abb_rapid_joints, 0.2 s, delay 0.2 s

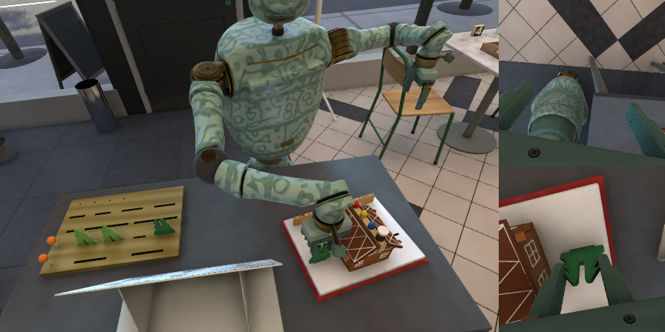R joints 85 26 -81 74 112 -108 91, 578 -158 71, 0 0 -100, -16 -99 0, 39. L joints 137 103 -112 132 147 -137 144, 297 433 200, 0 0 -100, 88 -48 0, 110. Torso joints 296. Base. Camera 869 -467 763, -67 28 -69, 45 89 -7
T_ROB_R: MoveAbsJ [85.1,25.7,-81.3,73.7,111.9,-108.0,90.8], vmax, fine, tool0;
T_ROB_R: g_MoveTo 38.7;
T_ROB_L: MoveAbsJ [137.2,102.8,-111.7,132.0,146.6,-136.8,144.5], vmax, fine, tool0;
T_ROB_L: g_MoveTo 110.0;
Set_torso [296.3];
Set_base [0.0,0.0,0.0];

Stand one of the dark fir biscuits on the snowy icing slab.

T_ROB_R: MoveAbsJ [84.0,25.4,-81.4,73.0,110.6,-106.9,89.9], vmax, fine, tool0;
T_ROB_R: g_MoveTo 36.8;
T_ROB_L: MoveAbsJ [137.2,102.5,-111.8,131.9,146.6,-136.7,144.5], vmax, fine, tool0;
Set_base [-0.1,0.0,0.0];
